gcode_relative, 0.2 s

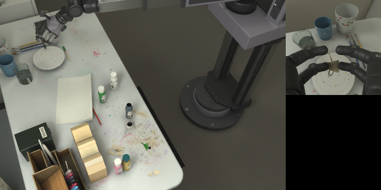R 1053 -207 158, 77 -16 -62, -20 -98 0, 12, tips 18 -16 129, 18 12 128, -18 17 131, -18 -17 131. Camera 1088 977 1214, -27 -52 -81, -91 42 3

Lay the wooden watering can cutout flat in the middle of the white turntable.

G91 G1 X0.0 Y0.1 Z-10.4 A0.0 B0.0 C0.0 S11.7
